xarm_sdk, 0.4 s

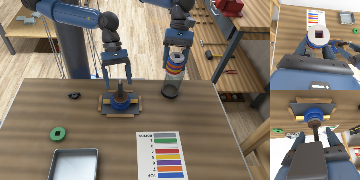R 538 -77 111, 60 -22 -77, 35 94 0, 76. L 652 79 203, 49 -51 -71, -71 -70 1, 53. Base. Camera 950 -356 653, -49 43 -76, 61 79 6
right.set_servo_cartesian([538.1, -77.5, 110.9, 179.9, 40.0, 159.5])
right.set_gripper_position(685)
left.set_servo_cartesian([651.9, 79.0, 203.0, 179.5, -45.0, -45.0])
left.set_gripper_position(477)
base.move(0.0, 0.0, 0.0)

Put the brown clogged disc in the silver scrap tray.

right.set_servo_cartesian([561.5, -86.5, 81.1, 179.8, 40.0, 159.5])
left.set_servo_cartesian([651.7, 78.7, 203.4, 179.5, -45.0, -45.0])
left.set_gripper_position(381)
base.move(0.1, 0.0, 0.0)
